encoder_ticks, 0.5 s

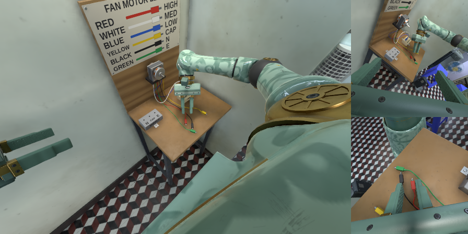R joints 56 61 -56 82 146 -126 101, 408 -367 72, -46 39 -80, 64 77 1, 25. L joints 41 29 -22 125 -120 86 -26, 445 42 285, 13 -91 -38, -88 -28 38, 110. Torso joints 254. Base. Camera 155 -51 557, 43 -42 -80, -69 -72 0
2687,2740,1408,2980,3709,619,3196,25,2520,2382,1795,3467,680,3023,1756,110,254,0,0,2048

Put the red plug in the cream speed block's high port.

2689,2710,1389,2919,3741,595,3189,25,2519,2381,1795,3467,681,3023,1756,110,254,0,0,2048
